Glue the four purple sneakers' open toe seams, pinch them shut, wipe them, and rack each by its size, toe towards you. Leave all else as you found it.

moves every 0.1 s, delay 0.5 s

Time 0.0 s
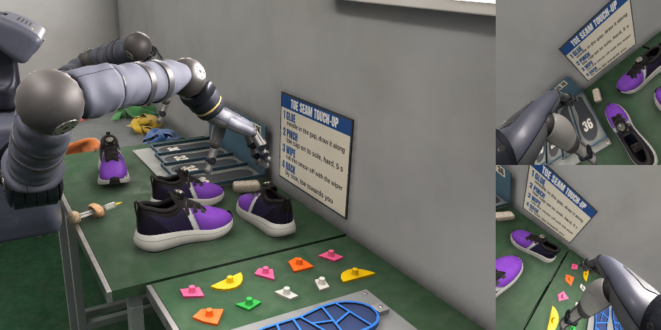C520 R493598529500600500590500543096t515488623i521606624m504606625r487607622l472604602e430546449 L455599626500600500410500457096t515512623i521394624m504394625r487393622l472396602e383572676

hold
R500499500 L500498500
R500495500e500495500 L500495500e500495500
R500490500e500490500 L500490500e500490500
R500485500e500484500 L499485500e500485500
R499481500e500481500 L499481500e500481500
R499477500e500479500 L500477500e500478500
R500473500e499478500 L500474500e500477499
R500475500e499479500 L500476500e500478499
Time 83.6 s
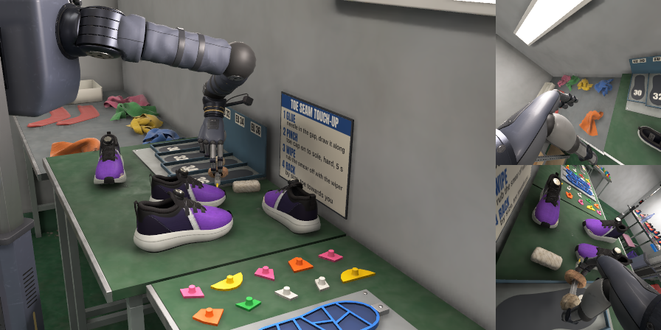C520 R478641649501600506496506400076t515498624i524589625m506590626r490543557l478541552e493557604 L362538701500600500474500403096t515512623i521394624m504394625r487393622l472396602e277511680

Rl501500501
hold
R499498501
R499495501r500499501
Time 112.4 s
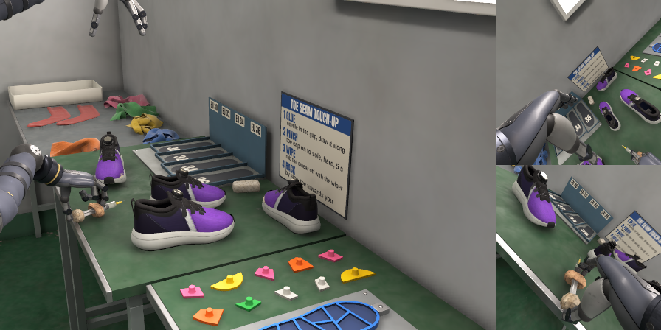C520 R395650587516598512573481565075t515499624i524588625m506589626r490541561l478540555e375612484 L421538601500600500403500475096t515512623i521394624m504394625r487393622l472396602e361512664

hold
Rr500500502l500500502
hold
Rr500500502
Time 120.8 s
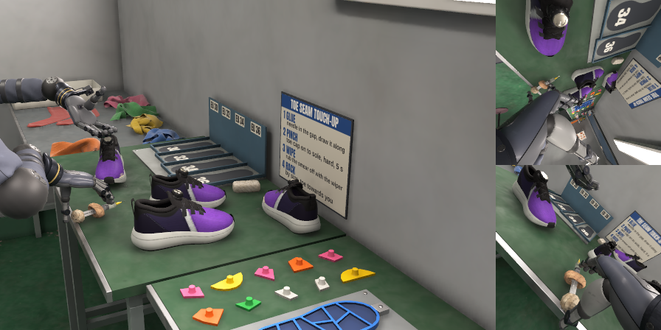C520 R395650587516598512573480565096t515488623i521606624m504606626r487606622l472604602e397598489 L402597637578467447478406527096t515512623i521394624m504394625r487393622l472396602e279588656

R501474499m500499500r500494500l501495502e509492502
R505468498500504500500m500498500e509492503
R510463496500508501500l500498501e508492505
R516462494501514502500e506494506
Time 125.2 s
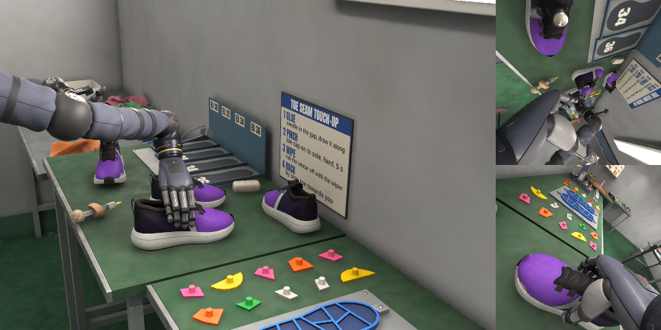C520 R462642561500600500534500406084t515497624i521596625m504596625r487597622l472597606e411571521 L402597636578467447478406527096t515512623i521394624m504394625r487393622l472396602e279588656

Rt500506500i500493500m500494500r500495500l500496502
Rt500506500i500493500m500495500r500495500l500496501
Rt500501500i500493500m500495500r500495500l500496501
Ri500498500m500495500r500495500l500495501
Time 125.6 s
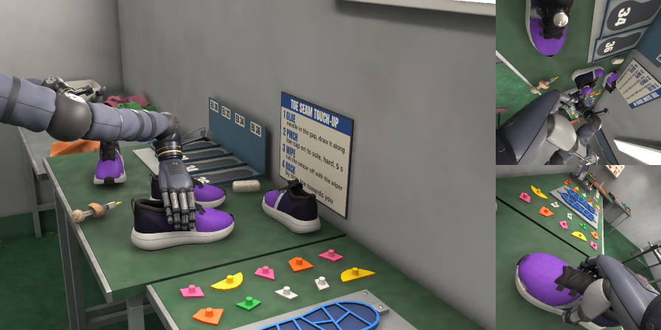C520 R462643561500600500534500406084t515497624i521596625m504596625r487596622l472597606e411571521 L402597636578467447478406527096t515512623i521394624m504394625r487393622l472396602e279588656

Rm500495500r500495500l500502499
Rm500495500r500495500
Rm500495500r500495500
Rm500495500r500495500
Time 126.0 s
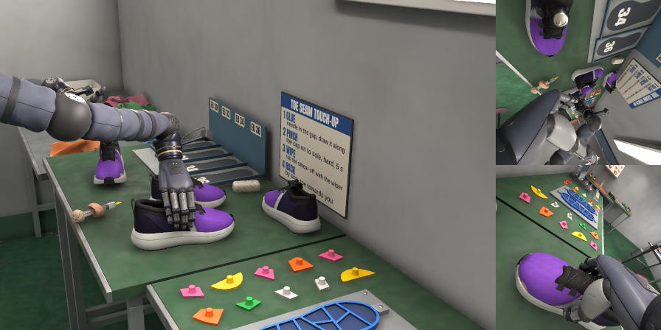C520 R462643562500600500534500406070t515503624i521587625m504588625r487589622l473590609e411571521 L402597637578467447478406527096t515512623i521394624m504394625r487393622l472396602e279588656

Rt499508500i500496500m500499500
Rt500522500i500490500m500497500r500498500
Rt501534497i500484499m500494499r500497500l499503499
Rt501536496i500483499m500492499r500496499
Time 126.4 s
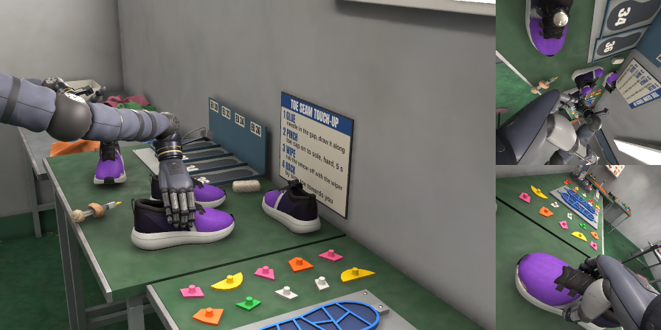C520 R462643561500600500534500406068t516502624i521586625m504583625r487583622l473586610e411571521 L402597636578467447478406527096t515512623i521394624m504394625r487393622l472396602e279588656

Rt501534495i500481498m501490498
Ri500480498m501489498r501494499
hold
Rr500495500
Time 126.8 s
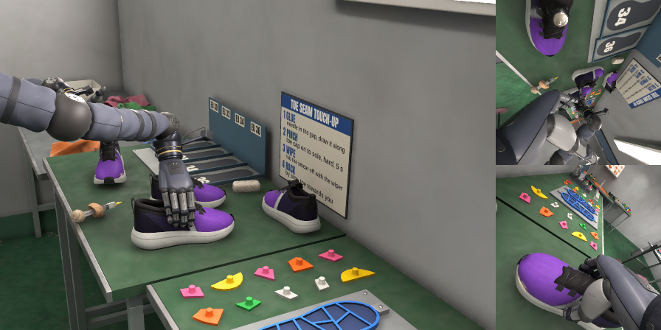C520 R462643562500600500534500406064t516504624i521584625m504581625r487582622l474586610e411571521 L402597636578467447478406527096t515512623i521394624m504394625r487393622l472396602e279588656

Rr500495500
R500498500500499500500 Lt500492501i500508501m500508500r500508500l500506503
R500494500t502531493i499479496m500487497r500494499 Lt500489501i500512501m500512500r500512500l500509505
R500488499500499500500 Lt500488501i500513501m500512500r500512500
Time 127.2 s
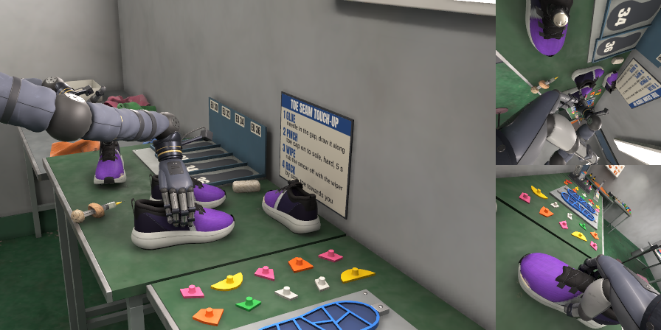C520 R462643561500600500534500406055t516510624i521582625m504579625r488580621l473586610e411571521 L402597636578467447478406527096t515512623i521394624m504394625r487393622l472396602e279588656

R500483499500497500500t502530493i499479496m500487497r501494499e508490490 Lt500495500i500504500m500505500r500505500l501506503
R499479500500492501500 Lt500495500i500504500m500505500r500505500l501502501
R498477500499487502500 Lt500493501i500503500m500502500l500503501
R497478500498482503500m500491498r500496500 Lt500497500i500502500m500503500l500502501
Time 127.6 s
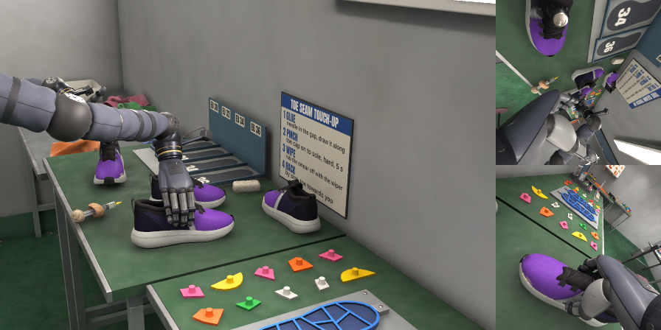C520 R462643562500600500534500406050t516513624i521580626m504577625r487578622l473586610e411571521 L402597637578467447478406527096t515510624i521396625m504395625r488395622l472397603e279588656

R497481500498476504500 Lt500492500i500503500m500502500
R496483501498472505500 Lt500502500i500499500m500501500
R496484501498471505500r500496499e510485478 Lt500502500i500499500
R496484501498471505500e509484479 Li500499500
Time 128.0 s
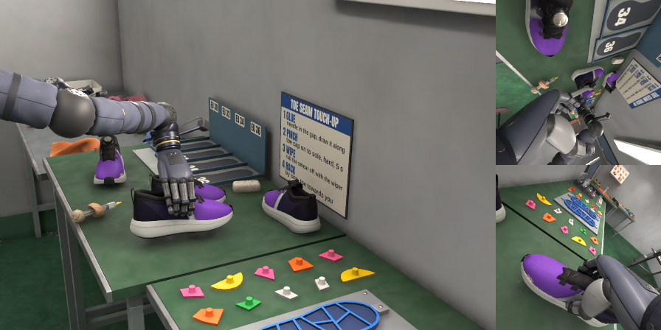C520 R461635561499600500542500409043t516516624i521575625m504573625r488573621l473586610e414568517 L402597637578467447478406527076t515498624i521409626m504408625r488407622l473406607e279588656

R496484501498471505500e507486479
R496484501498471505500e506485479
R495485501498471505500t501530492i499480495m500489497e505486479
R495485501498470504500e505484480
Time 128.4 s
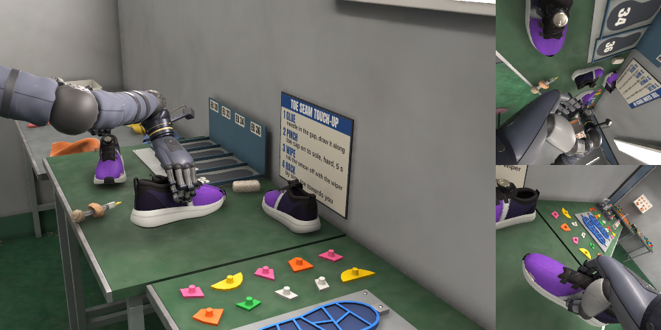C520 R460628562494600495572501431040t516518624i521574625m504571625r488571621l473587610e418563508 L402597636578467447478406527069t515494625i521410626m504410625r488409622l472408608e279588656

R496485501498470504500
R496484501498471505500
R495484501498471505500
R495484501497471505500 L500500497
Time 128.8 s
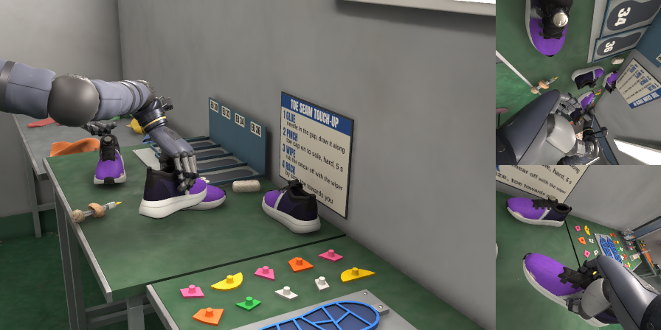C520 R458621562490599488594505467038t517519624i521574625m504571625r488571621l473587610e421557499 L402597636578467447478406527072t515496625i521410626m504410625r488409622l472408608e279588656

R495484501497470505500 L501500491500501500500
R495484501498470505500e500487485 L503501482
R496485500498471505500e500486487 L506502473501502500500
R495485500498471505500t500529492m501490497r500498500 L507502463501503500500
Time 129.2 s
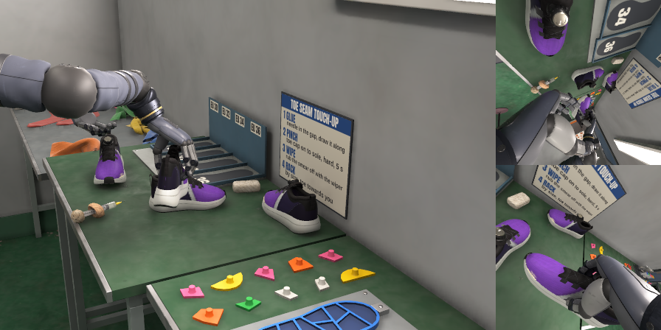C520 R456615562490598481599512510037t517519624i520573625m503570625r488570621l473587610e423551490 L402597636578467447478406527072t515496625i521410626m504410625r488409622l472408608e279589656

R495485500498470504500 L509502457500503500500
R495484501498470504500 L510502453500503500500
R495484501498471505500 L510502451500504500500
R495484501498471505500 L509503451500504501500
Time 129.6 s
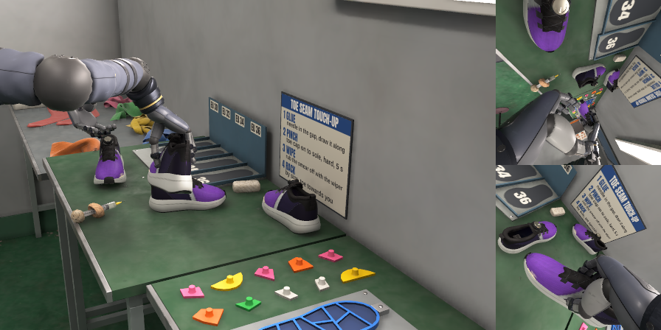C520 R455609562493596474587519547036t517520624i520573625m503569625r488569621l473587610e423546484 L403597633577467446478406527072t515496625i521410626m504410625r488409622l472408608e279589656

R495485500498470505500 L509503452500503501500e522520487
R495485499497470504500 L509502452500503500500e522525479
R494484500497470504500 L510502451500504500500e524527475
R494484500498470505500 L510503451501504500500
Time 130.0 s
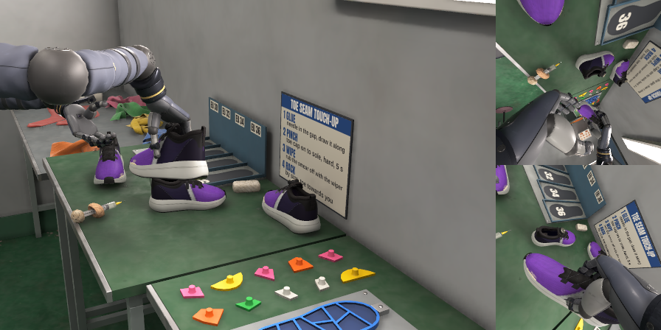C520 R453602562500595469553526581036t516520624i520572625m504570625r488570621l473588610e423542479 L407598612575467442479406527072t515496625i521410626m504410625r488409622l472408608e285591657

R495485501498470505500 L510503452501504501500
R495486500498472504500 L509502455500503501500
R496487500498476504500e501495510 L508502461500503500500
R496490500498481503500e501493509 L506502469
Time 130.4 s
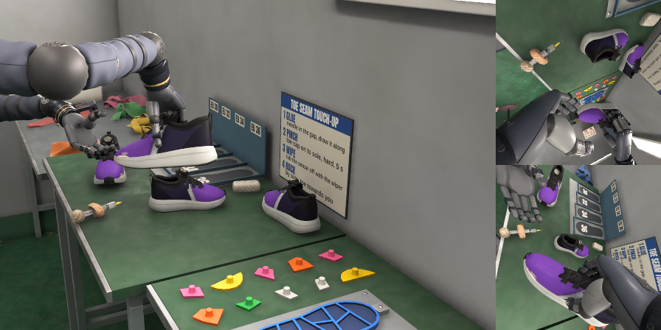C520 R451596562507594467511532594036t516520624i520572625m504570625r488570621l473588610e423540479 L411600591572466439481406529072t515496625i521410626m504410625r488409622l472408608e294599652

R497493500498487502500 L503501479
R498495500499492501500 L501501488500501500500
L501500495
hold
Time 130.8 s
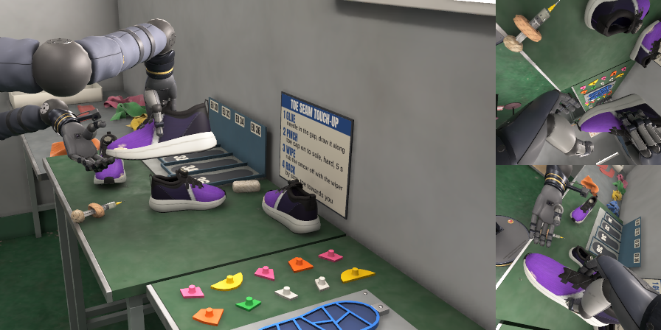C520 R449590562514594469469534589036t516520624i520572625m504570625r488570621l473588610e424539483 L415601571569467435483406530072t515496625i521410626m504409625r488409622l472408608e305610639

hold
hold
L503498497500501500500
L508496493500502500500
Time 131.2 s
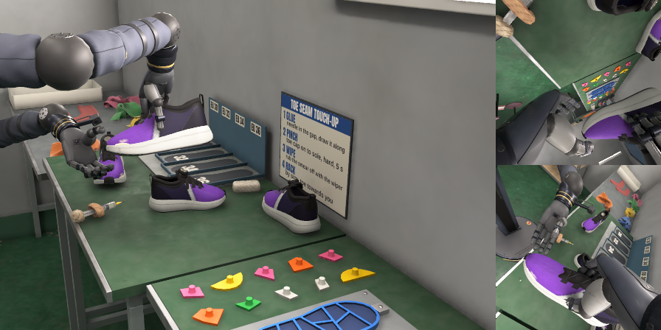C520 R448587562517594471453534582036t516520624i520572625m504570625r488570621l473588610e424537486 L417601563567467434483406530072t515496625i521410626m504409625r488409622l472408608e309614631

Rt500529492i501481495r500497500l500501500 L515493488500503499500
L519492484501503498500
L520491482501503498500
L519491483500503499500
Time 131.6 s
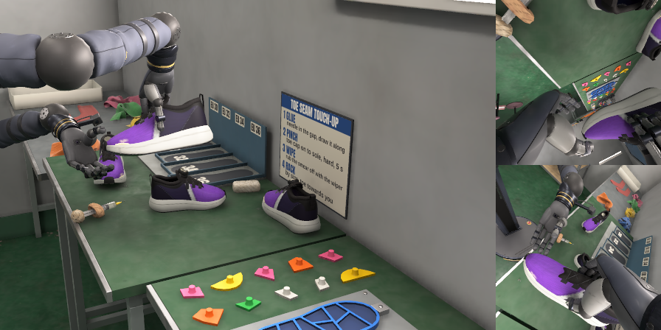C520 R448587562517594471454534582036t516520624i520572625m504570625r488570621l473588610e424537486 L417601562567467434483406530072t515496625i521410626m504409625r488409622l472408608e309614631

L516492485
L512493487500501500500
L507495491
L504497494
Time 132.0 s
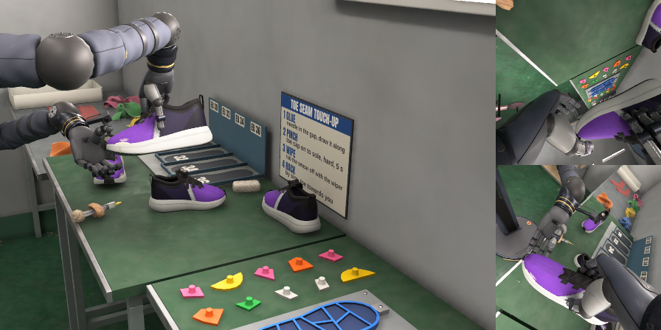C520 R448587562517594471454534582036t515519624i522572625m504569625r487570622l473589609e424537486 L424598557564466431482406530072t515496625i521410626m504409625r488409622l472408608e318615628

L502499497
hold
hold
hold
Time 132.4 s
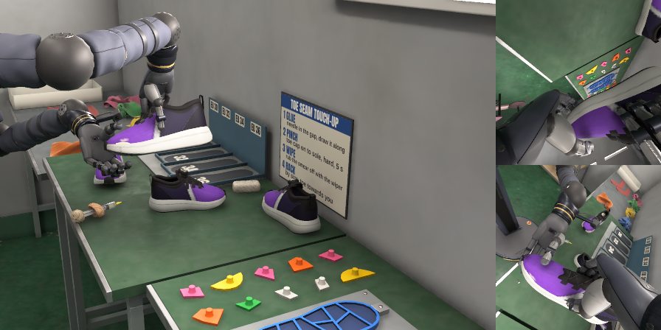C520 R448587562517594471454534582036t515519624i522572625m504569625r487570622l473589609e424537486 L430595551562465429482406531072t515496625i521410626m504409625r488409622l472408608e327615624

Rt502530491r500496499
Lt500497500i500503500m500504500r500504500l500504501
Li500504500m500505500r500505500l500505501
Lt500497500i500504500m500505500r500505500l500506501
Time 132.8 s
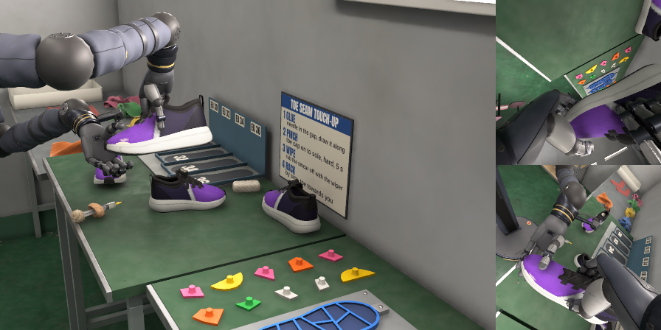C520 R448587562517594471454534582036t515519624i522572625m504569625r487570622l473589609e424537486 L431595549562466429483406530072t515496625i521410626m504409625r488409622l472408608e329615622

Lt500497500i500504500m500505500r500505500l500505500
Lt500497500i500504500m500505500r500505500l500505500
Lt500497500i500504500m500505500r500505500l500504500
Lt500497500i500504500m500505500r500505500l500504500
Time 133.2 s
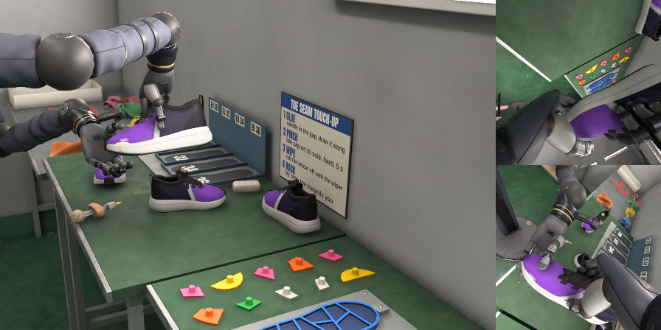C520 R448587562517594471454534582036t515519624i522572625m504569625r487570622l473589609e424537486 L431595549562466429483406530071t515496625i521410626m504410625r488410622l472409608e329615622

Rt503530491i498482495 Lt500496500i500505500m500505500r500505500l500504500
Lt500496500i500505500m500505500r500505500l500504500
Lt500496500i500505500m500505500r500505500l500504500
Lt500496500i500505500m500505500r500505500l500504500
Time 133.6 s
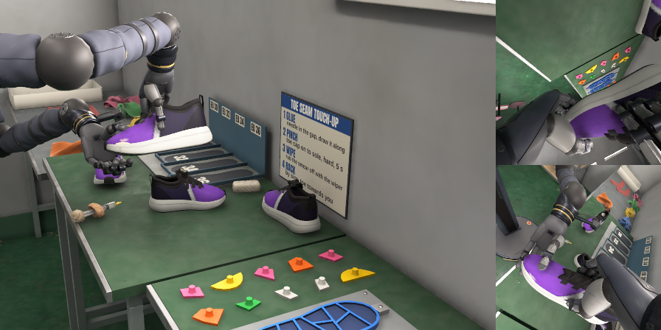C520 R448587562517594471454534582036t515519624i522572625m504569625r487570622l473589609e424537486 L431595549562466429483406530060t515492625i521416626m504418625r488417622l473417609e329615622

Lt500501500i500502500m500505500r500505500l500504500
Lt500501500i500500499m500505500r500505500l500505500
Lt500498500i500502500m500500499r500504500
L500499500t501483498i500508499m500502499
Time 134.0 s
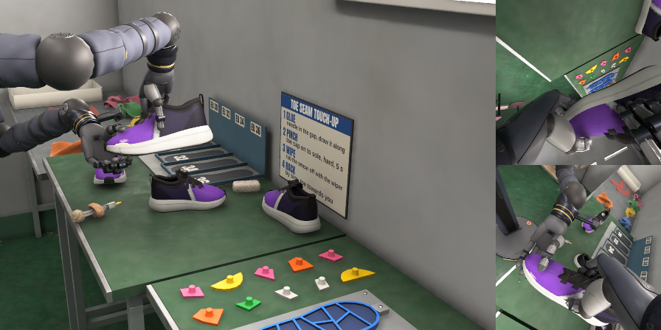C520 R448587562517594471454534582036t516519624i520572625m504569625r487569621l473589609e424537486 L431595549562466429483406530050t515488625i521422626m504424625r488423622l473422609e329615622

Lt502469494i500515498m500505498
Lt503462489i500520495m500509497
Lt503465490m500510497
Lt503465490i499524494m500514496r500503500l500503500
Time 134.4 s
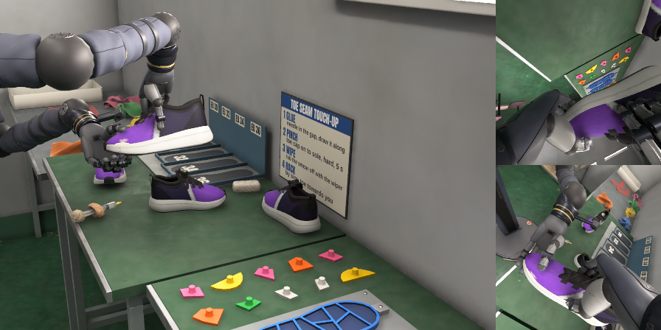C520 R448587562517594471454534582036t516520624i520572625m504569625r487569621l473589609e424537486 L431595549562466429483406531048t515489625i521424625m504429626r488429622l472428609e329615622

hold
Lt504468490
Lt504467490i499520495
Lt504468490r500505499
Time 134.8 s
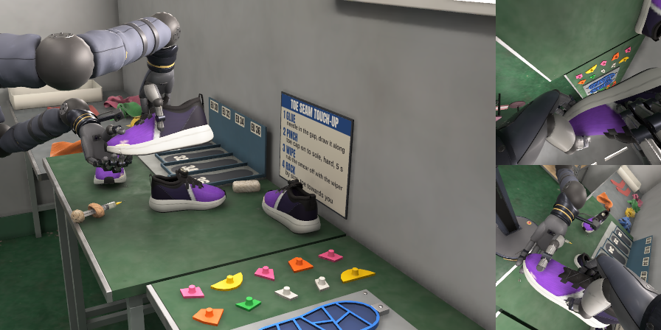C520 R448587562517594470454534582036t516520624i520572625m504569625r487569621l473589609e424537486 L431595549562466429483406530042t515482624i521424626m504427625r488431622l472429609e329615622

hold
hold
hold
hold
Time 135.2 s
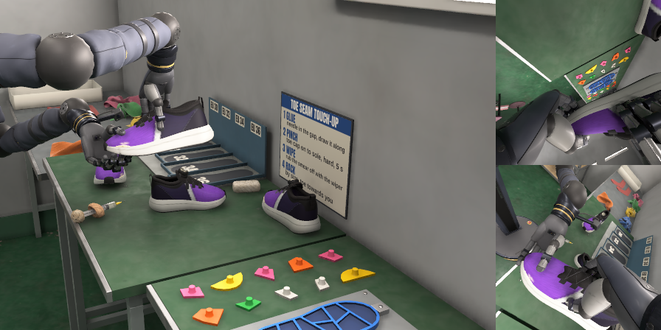C520 R448587562517594470454535582037t516519624i520572625m504569625r487569621l473589609e424537486 L431594550562466429483406530036t515480624i521429625m504430625r488433622l472432609e329615622

hold
Rt500530492i500480495
Lt504473492
hold
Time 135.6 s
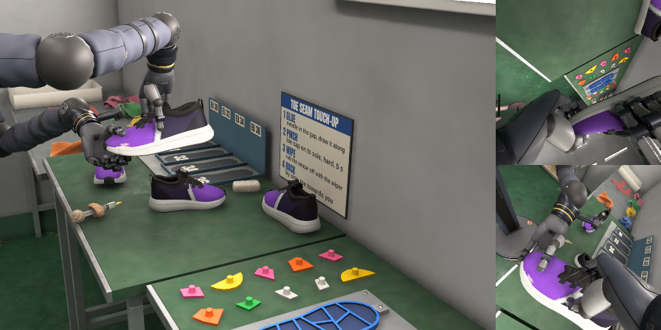C520 R448588562517594470454535582037t517519624i520572625m504569625r487569621l472589609e424537486 L431594550562466429482406530032t515478623i520431625m504431625r487435621l472432609e329615622

hold
hold
hold
hold
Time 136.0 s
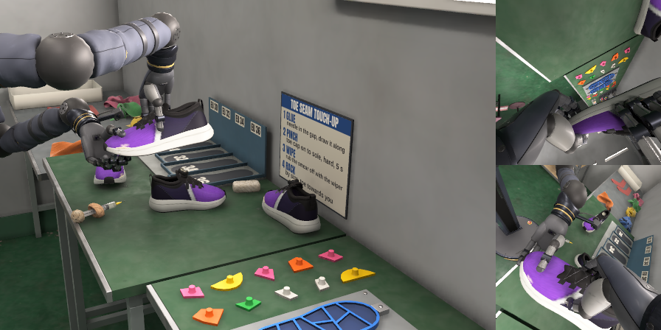C520 R448588562517594470454535582037t517519624i520573626m504569625r487569621l472589609e424537486 L431594550562466429482406530030t515476623i520432625m504431625r487435622l472432609e329615622

Rt499531491r501497500
hold
hold
hold
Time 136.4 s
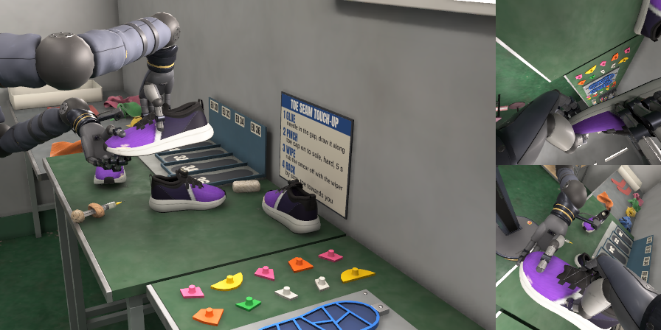C520 R448588562517594470454535582038t517518624i521573626m504569625r487569621l472589609e424537486 L431594550562466429482406530030t515476623i520432625m504432625r487435622l472432609e329615622

Ri500480494r500495499l501500500
hold
hold
hold
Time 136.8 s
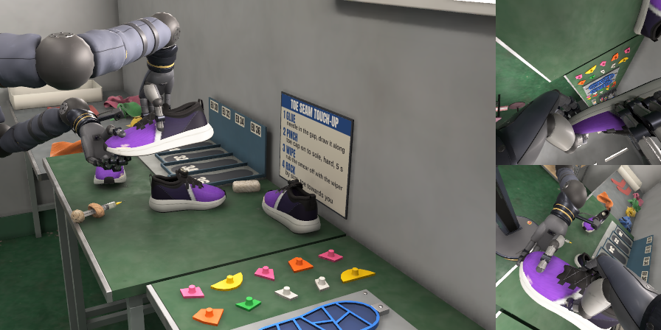C520 R448588562517594470454535582038t517518624i521573626m504569625r488570622l472589609e424537486 L431594550562466429482406530030t515476623i520432625m504432625r487435622l472432609e329615622

hold
hold
hold
R499499500t498516497i500490498m500495499r500498500 Lm501510497r500505498
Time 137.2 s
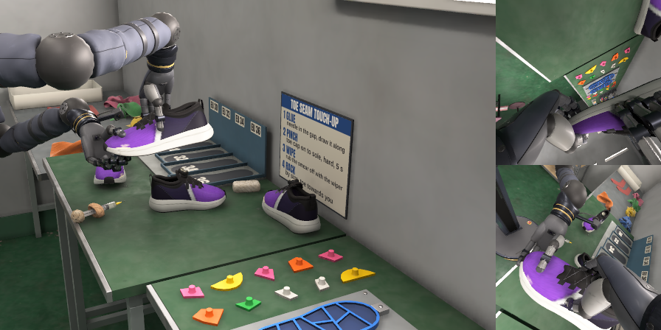C520 R448588562517594470454535582038t517518624i521573626m504569625r488569622l472589609e424537486 L431594550562466429482406530030t515476623i520432625m504432625r487435622l472432609e329615622

Rt501500500i500500501m500499500r500499500l501500500
Rt500499500i500502500m500501500r500502500l500501500 L499500500
Rt500498500i500502500m500503500r500503500l500503499 Lt504470491i500520494m500514497r501505498l500503500
Rt499498499i500503499m500504499r500504500l500504498 Ll500505500
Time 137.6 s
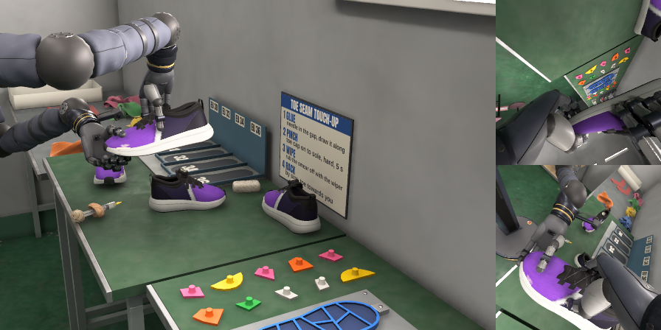C520 R448588562517594470454535582038t517518624i521572626m504569625r488569622l472589609e424537486 L431594550562466429482406530030t515476623i520432625m504432625r487435622l472432609e330615622

Rt499494499i500506499m500509499r500510499l500508497
Rt498486499i500515499m500513499r500519499l500510496
Rt498481500i500521498m501522499r500525499l500509496 Lt502474492r500502500l500502500
Rt499484500i500522498m501528497r500520499l500507496 Lt500482495i499514496m501508497r500499501
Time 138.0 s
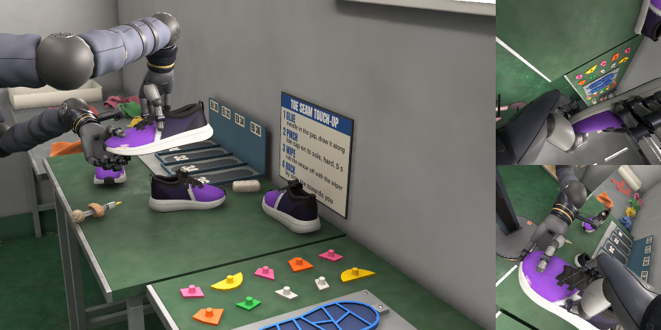C520 R448588562517594470454535582043t517515625i521575626m504571626r488571622l473589609e424537486 L431594549562466429482406530027t515475623i520433625m504433624r487436621l472432609e329615622

R500500500i500512499m500520498r500510500l499506497 L500498500500500499500t496481494i500518494m501507497r500499501
Ri500502501m500505500r500503500 Lt494478492i500521493m501507497r500500501
Ri500496502m500495502l499504498 Lt494475491i500523492r500501500
Rm500494502 Lr500502500
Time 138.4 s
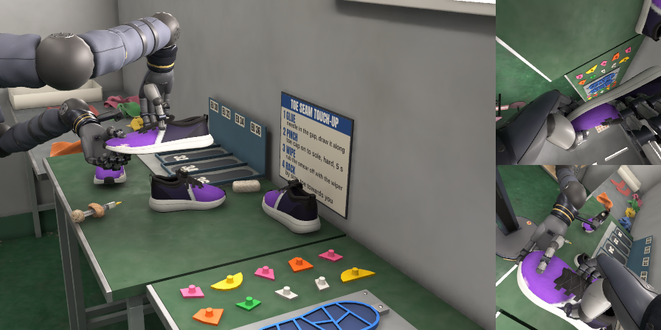C520 R448587562517594470454534582059t516509624i521584625m504581625r488582622l473596607e424537486 L431595549562466429483406530023t517473623i521434625m504436625r488439620l472437609e329615622

Lt493475491
Ri500499500l500499500 Lr500502500
Rl500498501
Rl500497502
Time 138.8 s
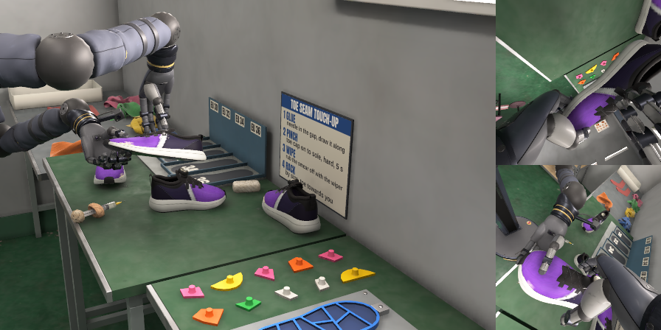C520 R448587562517594471454534582096t515493624i521603625m504605624r488601622l472604603e424537486 L431595550562466429483406530021t521471623i521433625m505438625r488439621l472438609e329615622

R499498501l500496502 Lt494475491m500508496r500502500
R498494502l500498501
R497487504
R496481506l501499501 Lt494475491m500509496
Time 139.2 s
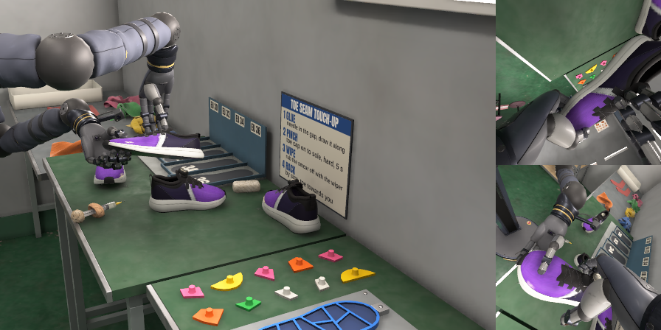C520 R448587562517594471454534582092t515493624i521600626m504600625r488601622l472603603e424537486 L431594550562465429483406531021t519471624i521433625m505438625r488441620l472438609e329615622

R495475508
R494470509l500499500
R494469510l500501500
R494473509 Lt494475491
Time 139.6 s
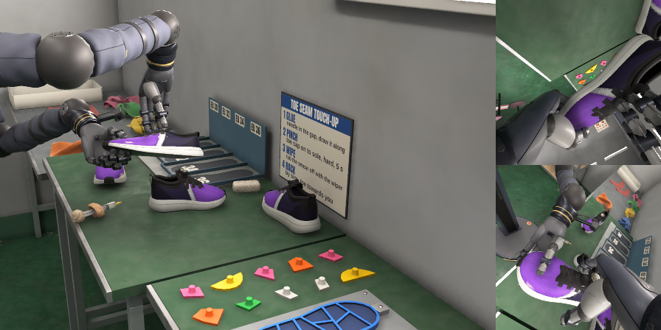C520 R448586563517594471454534582092t515493624i521600626m504600625r488601622l472600604e424537486 L431594549562465429483406531022t518471624i521433626m504437625r488443621l472438609e329615622

R496478507
R497484504
R498491502e499492502
Lt494475490
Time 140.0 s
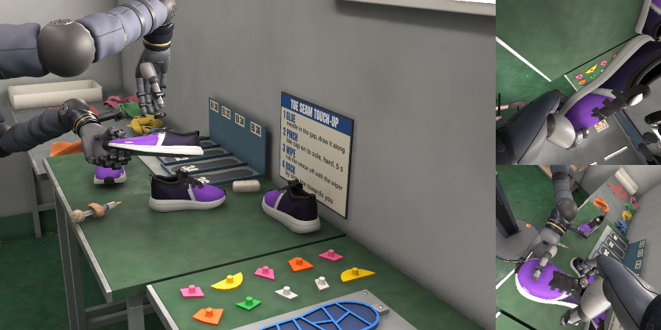C520 R446576566517594471454534582092t515493624i521600626m504600625r488601622l473599605e424532489 L431594549562465429483406531022t518471624i521433626m504437625r488443621l472438609e329615622

hold
hold
B501500503
B504500511
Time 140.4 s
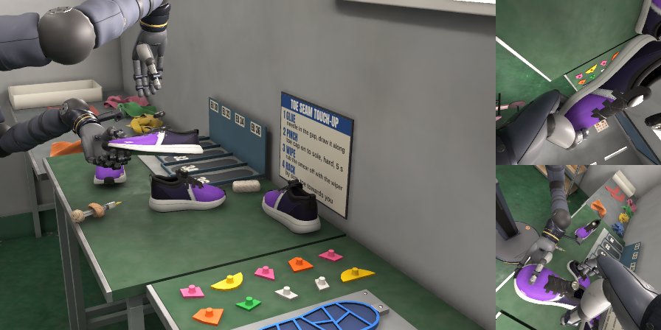C520 R444566569517594471454534582092t515493624i521600626m504600625r488601622l472600604e424528493 L431594550562465429483406531022t517472624i521433625m504437625r488443621l472438609e329615622

B509500524
R500500502 L500500502 B514500537
R501501504 B519501548
B523501558
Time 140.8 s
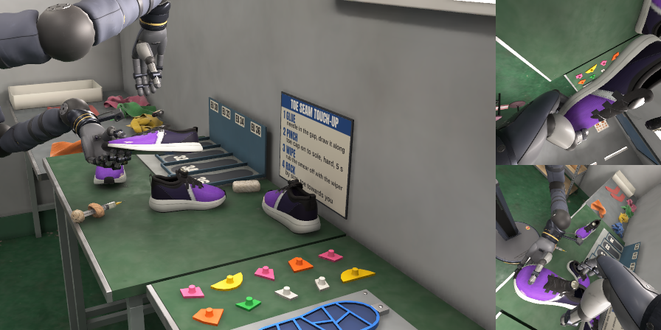C520 R444566569517594471454534582092t515493624i521600626m504600625r488601622l472600604e424526493 L431594549562465429483406531022t516472624i521433625m504437625r488442621l472438609e329615622

Lt494475491 B526501565
L500500501 B528502571
L499499501 B529502576
R499500501 B530502577
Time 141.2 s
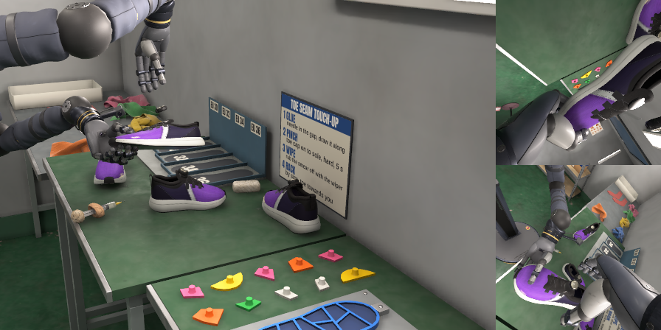C520 R445566581519594472447534578092t515493624i521600626m504600625r488601622l472600604e430526501 L434594560567466434480406529022t516472623i521433625m504437625r488442621l472438609e327615624

L499499501 B530502576
B530502576
R499499500 B528502572
B525502565
